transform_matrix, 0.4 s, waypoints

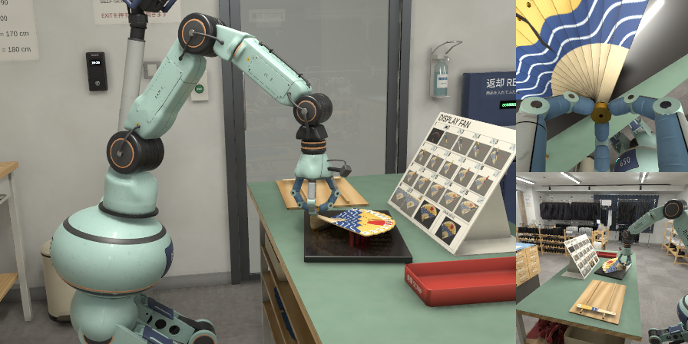R 402 -274 63, 0 0 -100, -98 -18 0, 19, tips 0 -19 132, 14 9 132, -15 8 131. Base. Camera 110 -1499 452, 12 97 -22, 99 -13 -3
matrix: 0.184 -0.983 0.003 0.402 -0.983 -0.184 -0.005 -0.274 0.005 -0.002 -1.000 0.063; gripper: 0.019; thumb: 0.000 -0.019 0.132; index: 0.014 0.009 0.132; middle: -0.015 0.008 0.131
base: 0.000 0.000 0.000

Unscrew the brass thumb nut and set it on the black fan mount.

matrix: 0.888 -0.459 0.005 0.402 -0.459 -0.888 0.000 -0.274 0.005 -0.002 -1.000 0.064; gripper: 0.004; thumb: 0.000 -0.013 0.129; index: 0.008 0.004 0.128; middle: -0.008 0.005 0.128
